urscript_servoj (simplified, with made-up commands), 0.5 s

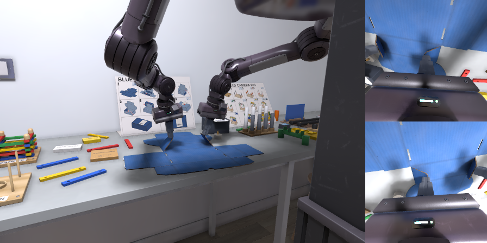R joints 46 17 -74 66 -50 -35 116, 518 -9 66, 21 18 -96, 0 98 19, 0. L joints 18 21 -25 75 -55 -52 77, 519 146 66, 21 -18 -96, 0 98 -18, 0. Torso joints 930. Base. Camera -315 375 302, 93 -31 -21, -32 -95 1
right: servoj([0.7979, 0.2887, -1.2863, 1.1577, -0.8802, -0.6189, 2.0200])
right: rq_move(255)
left: servoj([0.3159, 0.3587, -0.4439, 1.3068, -0.9535, -0.9121, 1.3509])
left: rq_move(255)
set_torso([0.930])
set_base([0.000, 0.000, 0.0000])

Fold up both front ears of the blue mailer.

right: servoj([0.6646, 0.5372, -1.3154, 1.5972, -0.9691, -0.8332, 2.2024])
left: servoj([-0.0014, 0.5692, -0.3755, 1.6990, -0.9840, -0.9698, 1.4618])
set_base([0.000, 0.000, 0.0001])
